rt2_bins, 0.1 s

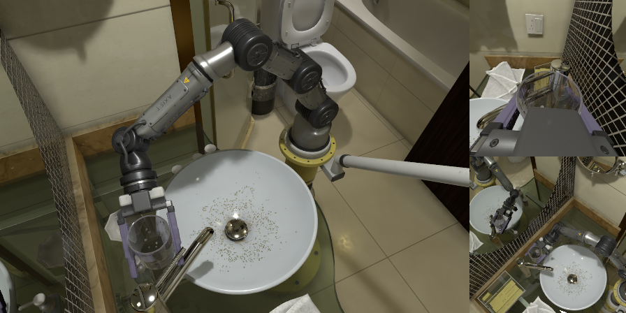R 525 268 1060, 12 88 -45, 99 -13 0, 73. Camera 487 531 1670, -25 -56 -79, -91 41 0

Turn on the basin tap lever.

0 129 128 134 128 128 128 42
